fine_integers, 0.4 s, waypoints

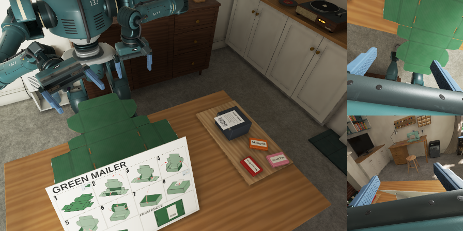R 693 -117 1265, 95 31 -10, 30 -95 -6, 110. L 470 102 1125, 0 0 -100, 0 -100 0, 110. Base. Camera 1191 -119 1688, -59 33 -74, 45 89 4
69252,-11741,126473,-21488,-2774,-19198,11000,46985,10170,112467,31413,32,-6,11000,0,0,0

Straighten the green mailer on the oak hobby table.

62151,-9838,115806,-24551,-2106,-12715,11000,46981,10173,112448,31416,31,-5,11000,47,-38,0
